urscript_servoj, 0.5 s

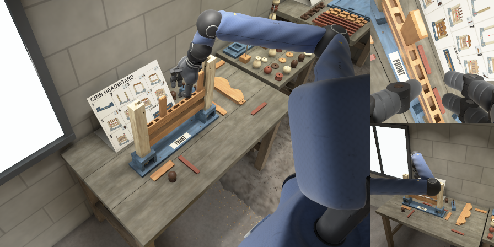R joints 82 71 -73 117 -84 -15 162, 729 -475 1054, 39 -1 -92, 81 -47 35, 26, tips 0 -25 177, 15 24 179, -15 24 178. Torso joints 733. Base. Camera 106 260 1889, 42 -53 -74, -78 -63 1
servoj([1.4341, 1.2476, -1.2735, 2.0490, -1.4604, -0.2569, 2.8198])
rq_move(212)
set_thumb([0.000, -0.025, 0.177])
set_index([0.015, 0.024, 0.179])
set_middle([-0.015, 0.024, 0.178])
set_torso([0.733])
set_base([0.000, 0.000, 0.0000])

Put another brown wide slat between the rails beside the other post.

servoj([1.7357, 1.1452, -1.5966, 1.9512, -1.4892, -0.0708, 2.7080])
set_thumb([0.000, -0.025, 0.176])
set_middle([-0.015, 0.023, 0.178])
set_torso([0.724])
set_base([0.000, 0.000, 0.0005])
